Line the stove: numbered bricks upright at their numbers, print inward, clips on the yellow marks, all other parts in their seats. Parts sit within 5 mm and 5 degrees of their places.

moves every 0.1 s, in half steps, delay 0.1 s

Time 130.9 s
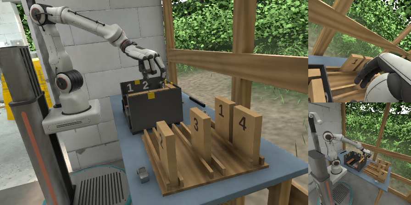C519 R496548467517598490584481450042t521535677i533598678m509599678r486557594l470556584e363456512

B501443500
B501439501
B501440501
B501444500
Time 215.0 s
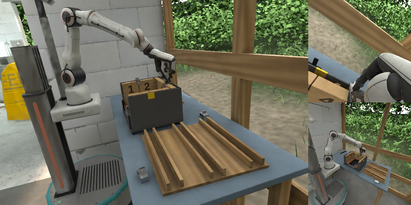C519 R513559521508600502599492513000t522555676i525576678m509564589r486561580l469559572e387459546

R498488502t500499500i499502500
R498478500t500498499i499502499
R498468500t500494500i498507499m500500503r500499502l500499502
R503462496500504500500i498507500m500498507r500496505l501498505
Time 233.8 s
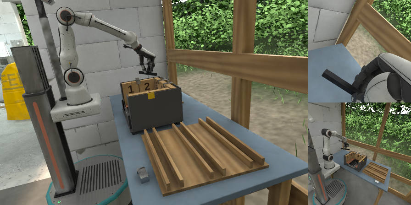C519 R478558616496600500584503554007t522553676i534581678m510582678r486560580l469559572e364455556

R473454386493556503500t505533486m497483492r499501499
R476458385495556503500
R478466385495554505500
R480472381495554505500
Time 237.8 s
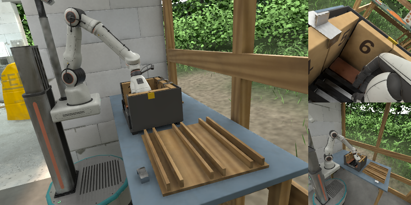C519 R479596511500599511528511404008t521553676i534582678m509582678r485561579l469559572e389459551

Rt500499500i500501500m499501500
Rt500498500i500501500m500501500
R498498502t500497500i500502500m500502500
Rt500496500r500498506l501498505
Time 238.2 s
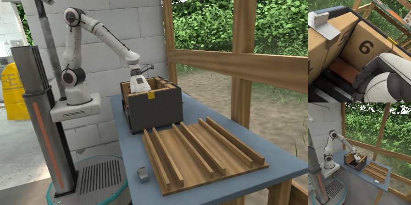C519 R479595511500599511528510404012t521551676i534584678m508584678r485561579l469559572e389459551

R498502498m500501500
R499502496t500495501r500498506l501498505
R501502496
R500500498t500496501
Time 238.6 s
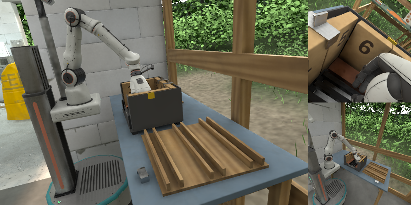C519 R479596511500599511528511404015t521549676i534585678m508585678r486558586l469557578e390459550

R498490500
R497478504
R497466506
R501454508i500501500m501502500r500500503l500500502
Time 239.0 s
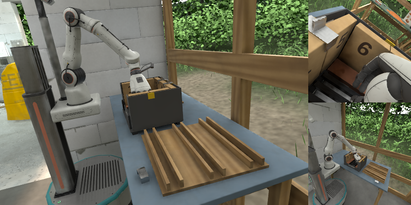C519 R479591511500599511528510404018t521546677i534586678m508585678r486558587l469557578e387458551

R510432524l501498504
R520412540i500501500r500500503
R532400556500492502500r500500503l501500502
R540398565500484502500r500500503l500500502
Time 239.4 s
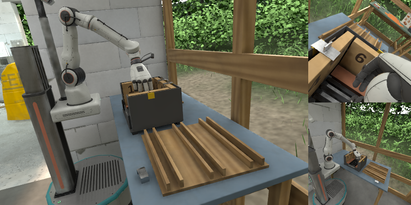C519 R483574519500599510529510405020t521546677i534587678m509587679r486558591l470555582e379456554

R549402573498470502500l500500502
R557410578495458503500r500499502
R566426583493452503500
R575438589494448501500
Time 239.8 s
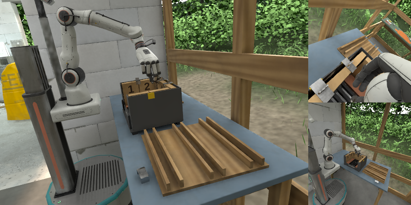C519 R495555535496600505554506416020t521545677i534587678m509587679r486557593l469555584e377456556

R583460592494446499500
R587476593494444497500
R589490593494446497500
R590496595495448495500
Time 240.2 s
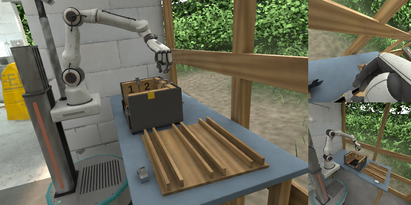C519 R514548555495600497583503445020t521545677i534587678m509587679r486557594l469555584e387458559

R588500599497448493500
R580500598497452493500
R560498582499464494500
R539500561501476494500
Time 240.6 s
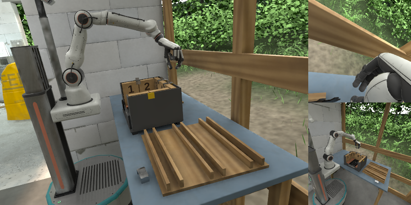C519 R531549575498600491597500475020t521545677i534587678m509587679r486557594l469555584e399463563

R519498531501488494500
R505500509
hold
hold
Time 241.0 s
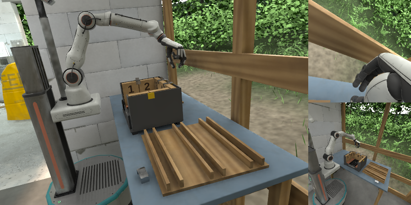C519 R534549579501600491598498481020t521545677i534587678m509587679r486557594l469555584e401464564

R500498498502500500500 B499500500
B491500500
B477499500
B462498500
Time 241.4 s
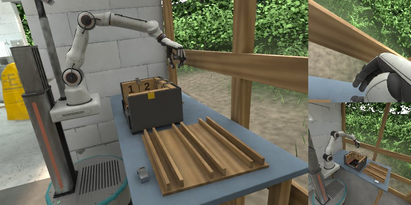C519 R531549578500600492598499481020t521545677i534587678m509587679r486557594l469555584e397464563

R492494497 B451498499
B447498499
B448498500
B455498500
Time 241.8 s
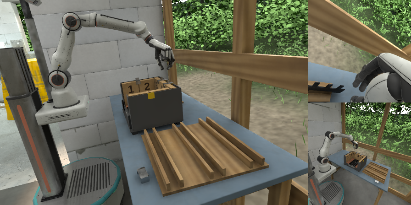C519 R508548571500600492598498480020t521545677i534587678m509587679r486557594l469555584e375464556

B467499500
B482499500
hold
hold
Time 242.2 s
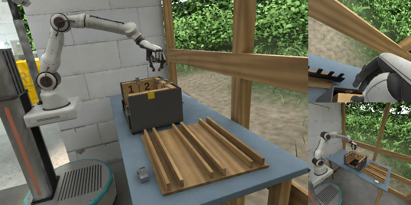C519 R499548568501600492598498480020t521545677i534587678m509587679r486557594l469555584e366464553

hold
hold
hold
hold
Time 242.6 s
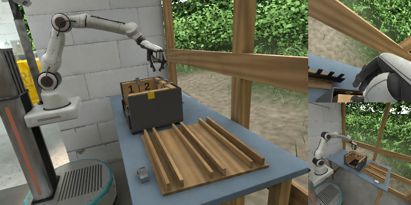C519 R500549568500600492598498480020t521545677i534587678m509587679r486557594l469555584e367464554

hold
hold
R516508517
R535518536500498500500
R552532557498490500500
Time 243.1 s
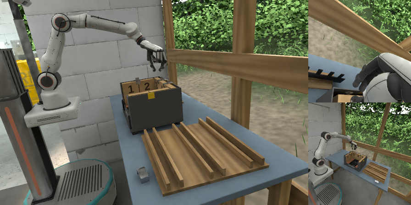C519 R502550571500600492598498481020t521545677i534587678m509587679r486557594l469555584e371466555

R560540566498480498500
R558554568497468495500
R551566565497458493500
R543576559497456491500
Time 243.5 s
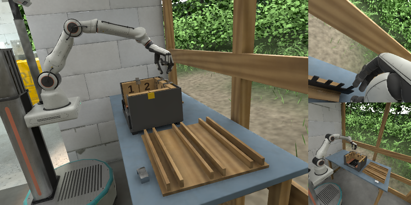C519 R515561585502599489600498499020t521545677i534587678m509587679r486557594l469555584e384476560

R538578553500460490500
R526568541501470492500
R516546527503482494500
R508522513503490496500
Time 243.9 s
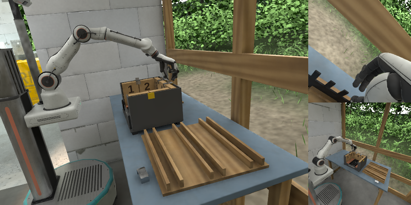C519 R523577595509599489597494525020t521545677i534587678m509587679r486557594l469555584e391483563

R502506502
hold
hold
hold
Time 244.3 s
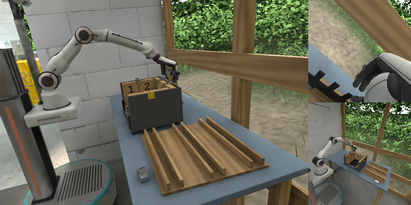C519 R524578597510599490596493528020t521545677i534587678m509587679r486557594l469555584e392484563

hold
hold
hold
R498498498
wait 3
R498510502
R499524504
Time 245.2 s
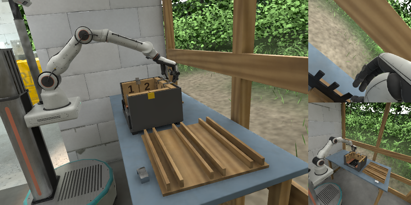C519 R524579596510599490596493528020t521545677i534587678m509587679r486557594l469555584e392484563

R499540504
R500548500
R501564496
R501570494t500504500i500496500m500496500
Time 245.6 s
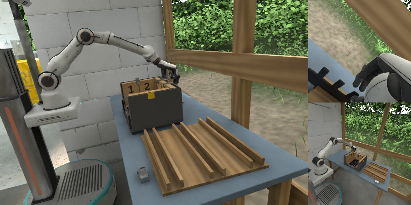C519 R524588597510599490596493528020t521545677i534587678m509587679r486557594l469555584e395488564

R501560496t500506500i500494500m500494500
R501540496t500506500i500494500m500494500
R498518498t500505500i500494500m500493500
Rt500505500i500494500m500493500
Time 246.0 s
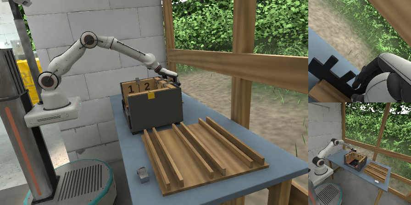C519 R524600596510599490596493528008t521551677i534581678m509581679r486557594l469555584e398492564

Rt500503499i500494499m500493499
Rt501507497i499497498m499497497
Rt502520492i497492496m499492494r500500496l501501497
Rt504533487i496487494m499487492l501501496
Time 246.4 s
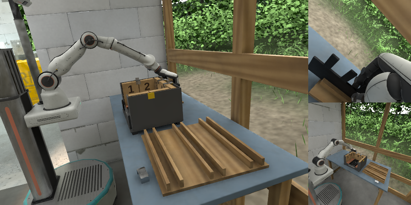C519 R524601597510599490596493528002t521553676i534577678m509577678r486557593l469555584e398492564

Rt504533486i497484494m499485492r500500496
Rr500500496l501501496
Rm498484492r500500496
Rr500501496l501501497
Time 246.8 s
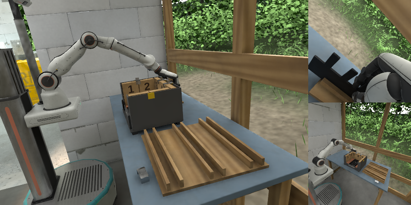C519 R524601596510599490596493528000t522555676i534576678m510577677r486557588l470556579e398492564

Rr500501496l500501497
hold
Rr500501496l500501497
R498494500
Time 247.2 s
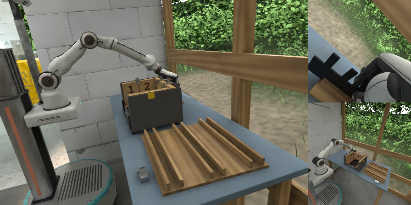C519 R524601597510599490596493528000t522555676i535576678m510576678r486558583l470558575e398492564

hold
Rr499502498l500501499
hold
hold
R498486500
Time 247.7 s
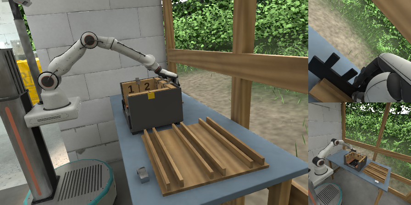C519 R524601597510599490596493528000t522555676i535576678m510577678r486560580l469559572e398492564

R498476500
R500462500
R500452500
R498438500
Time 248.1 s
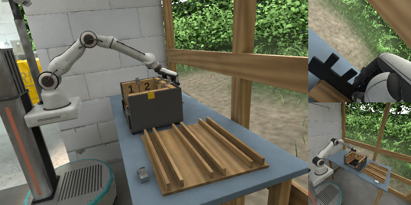C519 R524596597510599490596493528000t522555676i535576678m510577678r486560580l469559572e396490564

R498428498
R495400491
R492374485
R484356473
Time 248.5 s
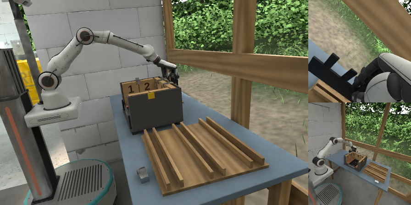C519 R524576595510599490596493528000t522555676i535576678m510577678r486560580l469559572e391483562

R473362463
R461374451
R450384442
R437400427
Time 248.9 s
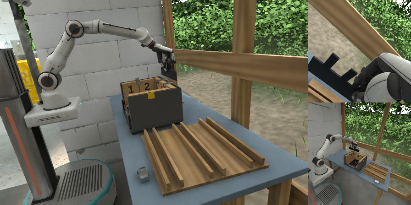C519 R516550585511599490596492528000t522555676i535576678m510577678r486560580l469559572e378471556

R426414417
R417434410
R410448405
R406466402
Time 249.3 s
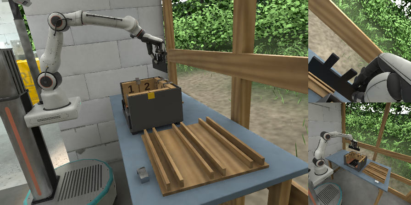C519 R499536567511599491596492528000t522555676i535576678m510577678r486560580l469559572e359460548

R404478400
R402492400
R402498402
R402506402
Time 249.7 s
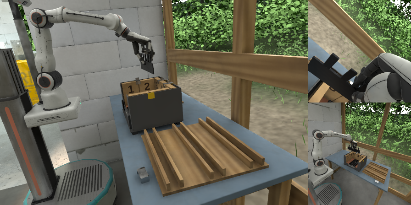C519 R478534545512599491596491528000t522555676i535576678m510577678r486560580l469559572e338456545

R402510404
R402518404498500502500
R402522404496500499500
R401528408496500499500
